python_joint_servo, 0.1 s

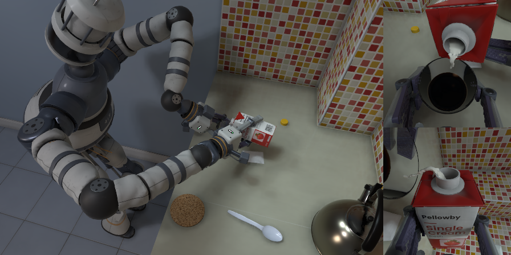R joints -60 147 -108 92 -57 3 -115, 594 30 959, 57 80 -18, 10 15 98, 54. L joints 142 8 59 110 -120 -76 119, 517 38 892, 79 14 -60, 17 -98 0, 69. Torso joints 391. Camera 567 -591 1639, -18 63 -75, 96 27 0
right.servo_j([-1.046, 2.562, -1.892, 1.597, -0.992, 0.049, -2.011])
right.gripper.move(0.054)
left.servo_j([2.476, 0.145, 1.035, 1.920, -2.092, -1.320, 2.079])
left.gripper.move(0.069)
torso.move(0.391)

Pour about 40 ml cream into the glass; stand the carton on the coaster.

right.servo_j([-1.063, 2.556, -1.868, 1.596, -1.022, 0.042, -2.028])
right.gripper.move(0.052)
left.servo_j([2.476, 0.146, 1.035, 1.921, -2.092, -1.319, 2.080])
left.gripper.move(0.065)
